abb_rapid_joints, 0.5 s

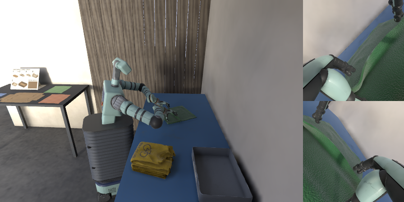R joints 66 62 -66 124 40 -81 102, 548 -147 30, 31 2 -95, 94 17 31, 81, tips 14 -5 103, 18 88 105, 3 90 105. L joints 78 35 -73 111 52 -112 126, 550 22 34, 31 3 -95, -95 0 -31, 66, tips 13 0 105, 17 -79 107, 3 -79 106. Torso joints 166. Base. Camera 3 -1439 848, 24 87 -42, 96 -28 -2
T_ROB_R: MoveAbsJ [66.1,62.0,-66.4,123.5,39.7,-80.5,102.1], vmax, fine, tool0;
T_ROB_R: g_MoveTo 80.6;
T_ROB_R: Set_thumb [13.6,-4.8,103.1];
T_ROB_R: Set_index [17.5,87.8,104.7];
T_ROB_R: Set_middle [3.2,89.9,105.2];
T_ROB_L: MoveAbsJ [78.2,35.4,-73.0,111.0,52.1,-111.5,126.4], vmax, fine, tool0;
T_ROB_L: g_MoveTo 66.5;
T_ROB_L: Set_thumb [13.0,0.1,104.9];
T_ROB_L: Set_index [17.3,-79.0,107.1];
T_ROB_L: Set_middle [3.1,-78.9,105.5];
Set_torso [166.4];
Set_base [0.0,0.0,0.0];

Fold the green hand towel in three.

T_ROB_R: MoveAbsJ [66.2,62.1,-66.3,123.8,39.7,-80.6,102.1], vmax, fine, tool0;
T_ROB_R: Set_thumb [13.7,-5.7,102.9];
T_ROB_R: Set_index [17.5,89.4,104.6];
T_ROB_R: Set_middle [3.3,89.4,104.8];
T_ROB_L: MoveAbsJ [80.1,35.4,-72.6,104.9,52.7,-105.3,122.5], vmax, fine, tool0;
T_ROB_L: g_MoveTo 67.2;
T_ROB_L: Set_thumb [13.0,-0.3,103.9];
T_ROB_L: Set_index [17.2,-82.5,106.0];
T_ROB_L: Set_middle [3.2,-78.6,105.4];
Set_torso [165.2];
Set_base [0.0,-0.2,0.0];
